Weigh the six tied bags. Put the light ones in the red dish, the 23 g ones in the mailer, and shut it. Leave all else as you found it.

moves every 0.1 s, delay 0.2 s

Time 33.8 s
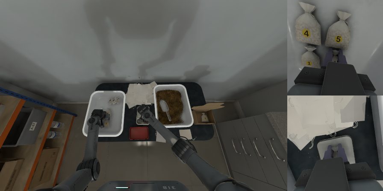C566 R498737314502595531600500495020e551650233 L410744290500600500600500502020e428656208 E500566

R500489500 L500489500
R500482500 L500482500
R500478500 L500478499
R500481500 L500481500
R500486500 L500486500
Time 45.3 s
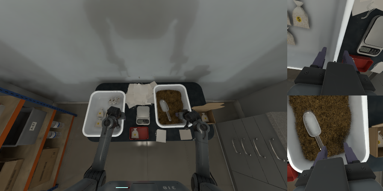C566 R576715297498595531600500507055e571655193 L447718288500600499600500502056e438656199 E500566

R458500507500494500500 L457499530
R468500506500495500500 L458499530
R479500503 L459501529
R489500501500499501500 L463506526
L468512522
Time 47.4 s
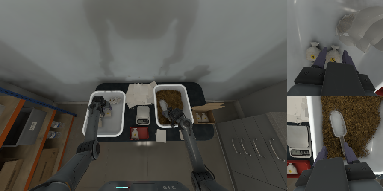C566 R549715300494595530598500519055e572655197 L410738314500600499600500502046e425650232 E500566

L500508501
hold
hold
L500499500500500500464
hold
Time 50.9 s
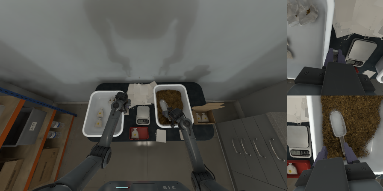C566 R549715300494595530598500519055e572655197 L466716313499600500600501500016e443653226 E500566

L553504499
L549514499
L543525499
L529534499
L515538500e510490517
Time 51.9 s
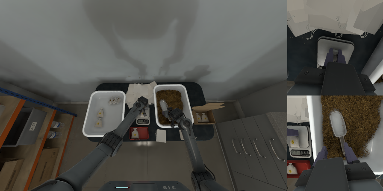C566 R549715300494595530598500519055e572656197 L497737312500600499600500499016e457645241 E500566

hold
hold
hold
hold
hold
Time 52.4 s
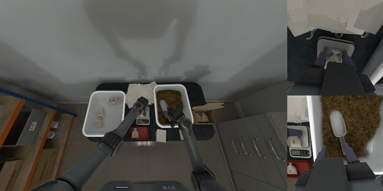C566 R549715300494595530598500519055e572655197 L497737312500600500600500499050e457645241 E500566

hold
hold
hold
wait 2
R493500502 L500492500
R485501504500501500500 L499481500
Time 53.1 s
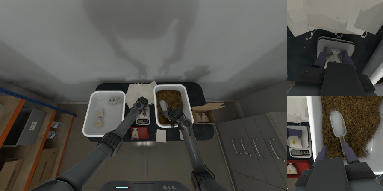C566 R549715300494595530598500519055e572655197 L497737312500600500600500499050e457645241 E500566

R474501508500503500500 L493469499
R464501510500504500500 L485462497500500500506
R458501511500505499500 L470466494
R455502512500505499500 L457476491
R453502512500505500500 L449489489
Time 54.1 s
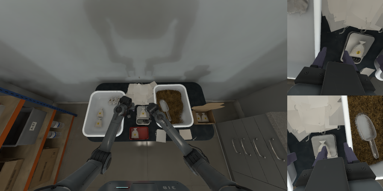C566 R511717310499595530600500504055e567654220 L465718306501600500600499500056e442655220 E500566

R478511506500502500500 L447500489
R490513502 L447501489500499501500
R498509500 L448501489
L448500488
L448500489
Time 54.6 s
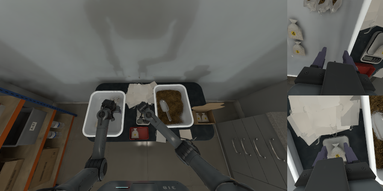C566 R497722314501595531600499499055e556652230 L435718299500600500600500500056e437656210 E500566

L447500489500499500500
L447500489
L448501490
L452506491
L458511492
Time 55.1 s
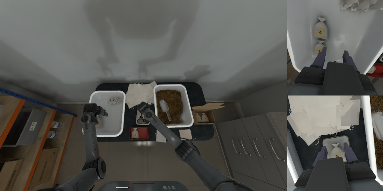C566 R497722314501595531600500499055e556652230 L403718292501600500600499501056e435656209 E500566

L474516494
L490518497
L498512499
hold
hold
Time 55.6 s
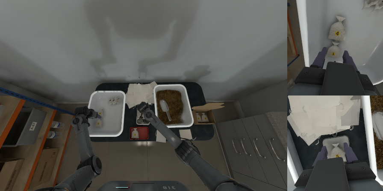C566 R497722314501595531600500499055e556652230 L391725290501600500600499501056e430656211 E500566

hold
hold
hold
L501500501
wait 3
L500506500500500500496
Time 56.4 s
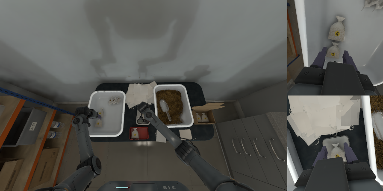C566 R497722314501595531600500499055e556652230 L391726290500600500600500501056e429656211 E500566

R500501500500501500496 L500513500
R500508500 L500521499500501500500
R499516500 L500526498500502500500
R499523500 L500526498500502500500
R499526500 L500523500500501500493
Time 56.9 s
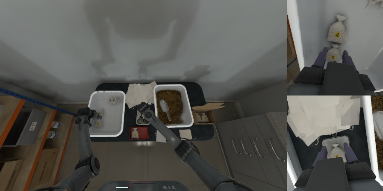C566 R497724314501595531600500498055e555652230 L391733290500600500600500500052e427655211 E500566

R500523500500500501493 L501518501e490498504
R500518500 L500514500
R500511499 L500508499
L500503500
R501500500
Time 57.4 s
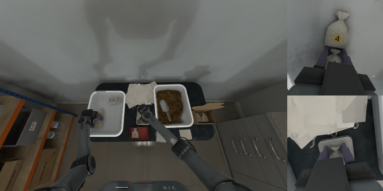C566 R497736314500595531600500498044e551651232 L391743289500600500600500499045e422654213 E500566

R500500500500500500464 L500500500500500500464
R500500500
hold
hold
hold
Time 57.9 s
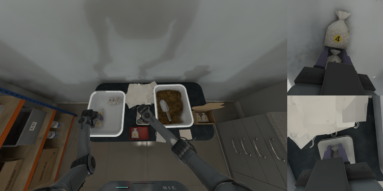C566 R497736314500595531600500498021e551651232 L391743289500600500600500499031e422654213 E500566

hold
R500499500 L500499500
R500494500 L500494500
R500489500 L500489500
R500482500 L500482500
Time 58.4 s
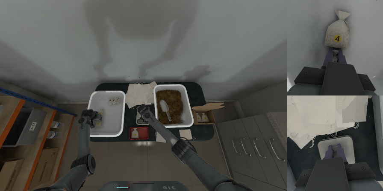C566 R497735314500595531600500498016e551651232 L391742290500600500600500499017e422655212 E500566

R500478500 L500478500
R500480500 L501481500
R500486500 L500486500
R500493500 L500492500
hold
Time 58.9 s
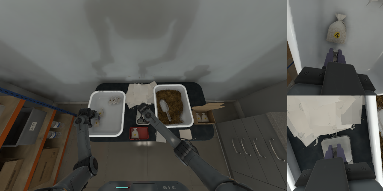C566 R497726314500595531600500498015e554652230 L391733289500600500600500499016e425655211 E500566

hold
hold
R500491500
R503482500
R516478497
R530478493 L500499500
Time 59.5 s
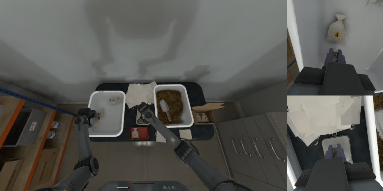C566 R497722314500595531600501498015e556652229 L391732289500600500600500499016e426655211 E500566

R543486490 L501492500
R550495489 L502483500
R552500489 L509471502
R552501489500499499500e524502471 L518465504
R553500489e520500471 L532472507
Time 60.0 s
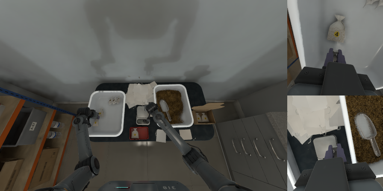C566 R515715310500595531600501498015e567655219 L391728290500600500600500499016e427656210 E500566

R553500489 L544483509
R552501488500500500500 L551493510
R552501488 L551498510
R552500489500499500500 L552500512
R551500489 L552501512500500500500
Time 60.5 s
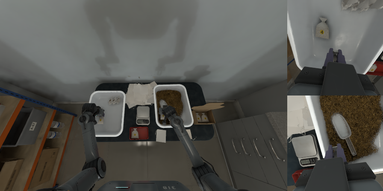C566 R544715304500595531600500499015e575655203 L410716294500600500600500499016e436656209 E500566

R551500489 L551501511
R552500490 L551501511
R553501492 L552500512
R553502494500499500500e499501506 L552500512
R553502497e505501513 L552500511
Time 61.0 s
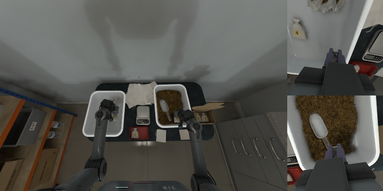C566 R573715298500595531600500501015e570655193 L439716300499600500600501499016e437656210 E500566

R554502500e508501517 L553501510
R552503502 L552500511
R553504503 L551500511
R553504505 L552501511500501500500
R554504505 L551505511
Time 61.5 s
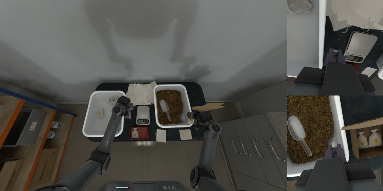C566 R605717297499595531600500502015e575655203 L470717307499600500600501499016e443654223 E500566

R553504505 L547515511
R552504505 L540525509
R550504505 L527534505
R546503504 L514538502
R534503503 L504532500
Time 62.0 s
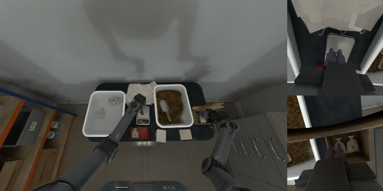C566 R631719300499595531600501502015e589651212 L494723312499600500600501498016e452649234 E500566

R523502502 L500521500500500499534
R511501501 L499511500
hold
hold
hold
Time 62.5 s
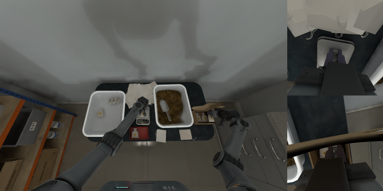C566 R648721301499595531600500501015e600645218 L497737313500600499600500498016e457644241 E500566

hold
hold
hold
hold
hold
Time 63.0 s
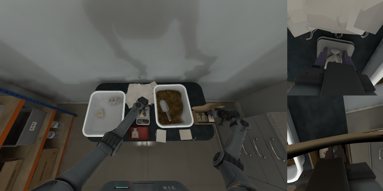C566 R648721301499595531600500501015e600645218 L497737313500600500600500498050e457644241 E500566

hold
hold
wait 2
R501509502
R501519504
R500527506
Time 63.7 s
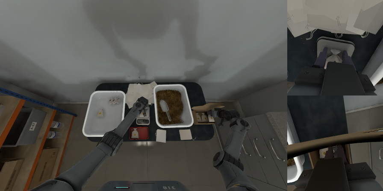C566 R648721301499595531600500501015e601645219 L497737312500600500600500498050e457644241 E500566

R500531508500500499500
R501527506
R501519503500500499520
R501510500
hold
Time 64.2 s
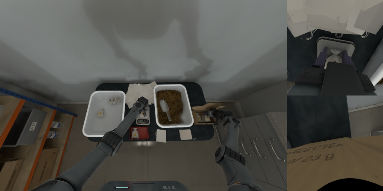C566 R648735305500595531600500502015e603641226 L497737313500600500600500498050e457644241 E500566

R500500500
hold
hold
R500499500 L500498500
R500491499 L500491500
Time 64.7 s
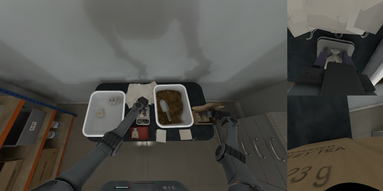C566 R648737304500595531600499502035e603641227 L497737312500600500600500498050e457644241 E500566

R500482498 L499482500
R499469495 L494470500
R495460494500500501520 L486462500500500500506
R480464493e480514482 L471466500
R464473492 L458475501500499501500
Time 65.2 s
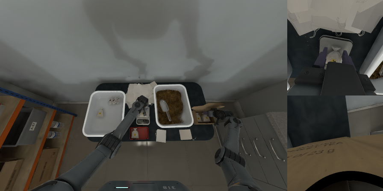C566 R648729304500595531600499502035e602643221 L496729313500600500600500498050e454647237 E500566

R451487492 L447487501500499501500
R448496493 L446496501
R446499494 L446500500
R446499495500500500500 L446501501500499500500
R446499495 L446500501
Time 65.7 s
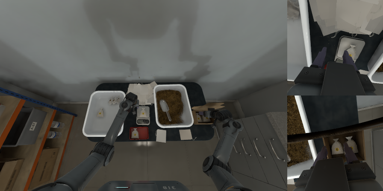C566 R626716299500595531600500501055e583653208 L471718313500600500600500499056e443653227 E500566

R446499495 L446500501
R446499496 L447500501
R446499498 L447500501
R446500500 L447500501500499500500
R446500503 L447500501
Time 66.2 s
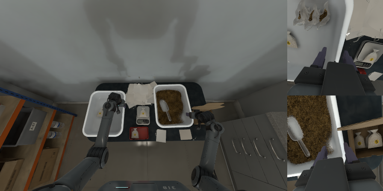C566 R596715296500595531600499501055e571656196 L441718313500600500600500500056e436654224 E500566

R447500506500500500500 L446500501500499501500
R447500509 L446500501
R447501510 L446500502
R448501512500501500500 L447501502500499500500
R448501512 L451506501
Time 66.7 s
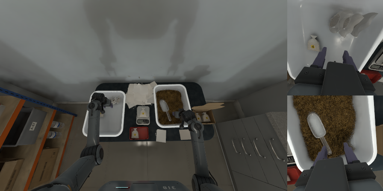C566 R569715298500595531600499501055e572655193 L414718313500600500600500501056e430653226 E500566

R448501512 L459511501
R448502511 L474516500
R448501512 L489517500
R448501512500501501500 L499511500
R448501512 L500504500
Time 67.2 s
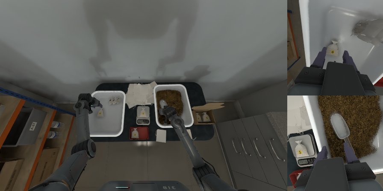C566 R537716305501595531600499500055e574655209 L390724314500600500600500502056e419649232 E500566

R447500512
R447500512500500500500
R450502511
R456505509500501500500
R471511506
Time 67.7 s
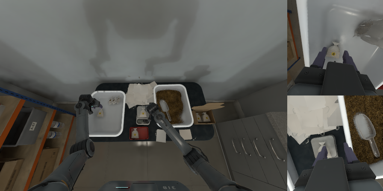C566 R511717311501595531600500499055e565654223 L390726314500600500600500502056e419649232 E500566

R486515503
R497510500 L501500500
R500503499
R500500500
hold
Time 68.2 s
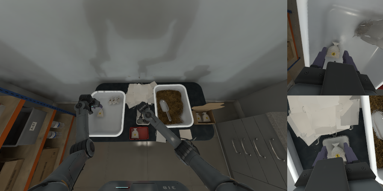C566 R497722314501595530600499498055e555652230 L390726314500600500600500502056e419649232 E500566

L500501500500500500496
L501506500
R500501500500500500496 L501512500500501500500
R501508500 L501520500500502500500
R501516501501501501500 L501527500500503500500
R501522501501502501500 L500527500
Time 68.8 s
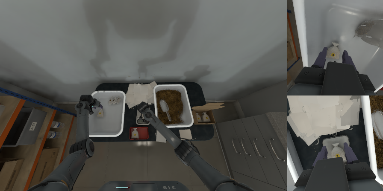C566 R497723314501595531600499498055e555652230 L390729314500600500600500501052e418648233 E500566

R500526501500502500492 L500523501501501500493
R500524501 L500519500
R500518500 L500514500
R501510499 L500507500
L500502500
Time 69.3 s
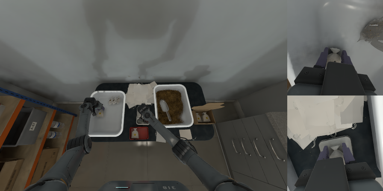C566 R498735315502595531600500496045e550651232 L391742314500600500600500498045e415645239 E500566

hold
R500500500500500500464 L500500500500500500464
hold
hold
hold
hold
